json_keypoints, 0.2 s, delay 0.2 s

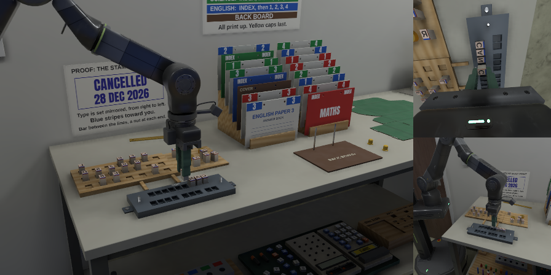R 535 -386 915, 0 0 -100, -40 -92 1, 19. Base. Camera -112 -1001 1343, 72 60 -36, 64 -77 0
{"arm": {"points": [535.7, -385.3, 1034.9, 543.0, -367.9, 914.8, 527.5, -403.5, 915.0]}, "base": [0.0, 0.0, 0.000]}

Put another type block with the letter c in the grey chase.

{"arm": {"points": [535.8, -385.6, 1025.8, 539.3, -376.9, 905.7, 531.2, -395.2, 905.9]}}
